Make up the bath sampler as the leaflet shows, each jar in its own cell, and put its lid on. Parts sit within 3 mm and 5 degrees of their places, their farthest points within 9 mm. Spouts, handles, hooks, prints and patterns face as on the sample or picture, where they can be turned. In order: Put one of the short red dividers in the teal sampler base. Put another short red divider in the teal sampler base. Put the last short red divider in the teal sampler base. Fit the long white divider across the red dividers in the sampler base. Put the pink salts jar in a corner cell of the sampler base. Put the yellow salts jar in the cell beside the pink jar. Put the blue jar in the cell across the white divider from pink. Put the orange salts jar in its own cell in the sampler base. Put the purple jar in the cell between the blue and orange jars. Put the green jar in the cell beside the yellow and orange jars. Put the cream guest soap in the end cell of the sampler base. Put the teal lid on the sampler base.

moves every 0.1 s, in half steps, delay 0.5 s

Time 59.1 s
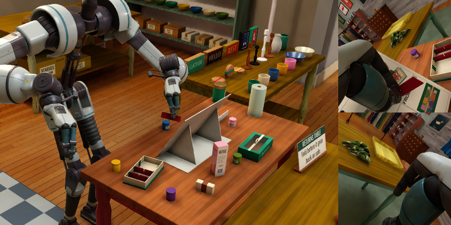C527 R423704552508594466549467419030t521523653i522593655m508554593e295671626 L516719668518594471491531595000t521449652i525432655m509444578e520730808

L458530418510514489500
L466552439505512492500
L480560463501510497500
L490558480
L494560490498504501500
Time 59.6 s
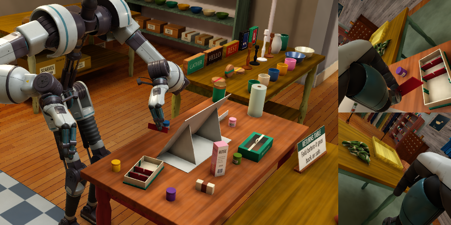C527 R423704552508594466549467419030t521523653i522593655m508554593e295671626 L501720638527594479514518597000t521449652i525432655m509444578e522724775

L496560493
L500558496
L499558498
L499550498
L500536500
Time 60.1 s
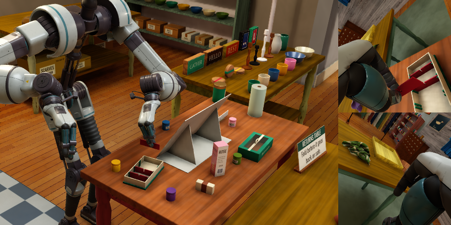C527 R424704552508594466549467419030t521523653i522593655m508554593e295672626 L494733625529594481523513596000t521449652i525432655m509444578e517724762

L500520500
hold
L500498500
hold
hold
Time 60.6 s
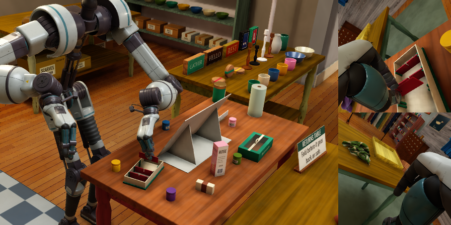C527 R423704552508594466549467419030t521523653i522593655m508554593e295672626 L493747624529594480524513596000t521449652i525432655m509444578e513730765

hold
L503500501496502505500
L507500503491502512500
L509504504493500516500
L507504500499500514500t503489496
L503506498501500509500
L501508497
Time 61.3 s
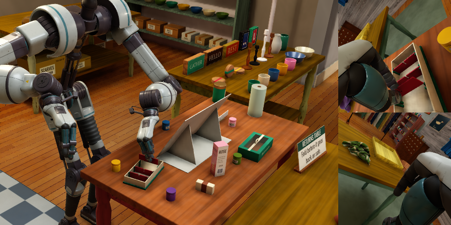C527 R423704552508594466549467419030t521523653i522593655m508554593e295672626 L493749624529594480524513596000t521449652i525432655m509444578e512731766

L500512500
L504506500
L504506500
L503506501
L500508500e504496502
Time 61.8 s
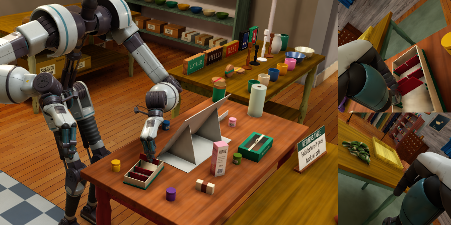C527 R424704552508594466549467419030t521523653i522593655m508554593e295672626 L494749624519595476523519595000t521449652i525432655m509444578e512732769

L500510500499500498500
L498510501497500495500
L494512501498500492500
L492510502496500489500
L492512502496500489500
